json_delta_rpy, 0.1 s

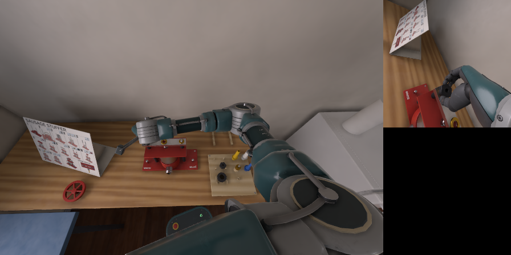R 485 79 275, 3 0 -100, 92 38 3, 28, tips 14 24 124, 24 66 124, 6 68 125, -10 43 56, -22 42 51. Base. Camera 119 -27 838, 53 -18 -83, -33 -94 0

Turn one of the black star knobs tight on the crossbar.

{"arm": {"position": {"x": -0.1, "y": -0.5, "z": -0.1}, "rotation": {"roll": -0.2, "pitch": -0.1, "yaw": -5.6}, "grip": 0.13, "thumb": {"thumb_x": -0.1, "thumb_y": 1.2, "thumb_z": -0.1}, "index": {"index_x": 0.8, "index_y": 1.5, "index_z": 1.0}}}
